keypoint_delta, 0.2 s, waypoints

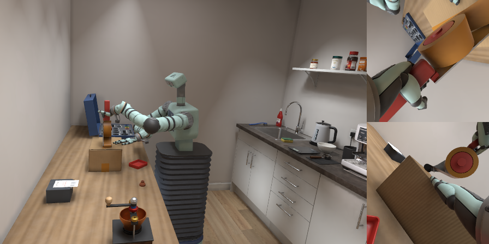R -360 629 1773, -39 90 -22, -78 -44 -44, 26, tips 47 87 62, 23 121 80, 4 129 85. L -519 382 1701, -97 23 -12, 6 -26 -96, 0, tips -13 -20 95, 16 -28 68, 5 -27 66. Base. Camera 733, 2 21 98, 100 -9 0

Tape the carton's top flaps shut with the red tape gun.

R498503499492496497515511510t500500500i499493507m499492508 L497507517494489517496486518t500498500i500500493m499499492 B500500500
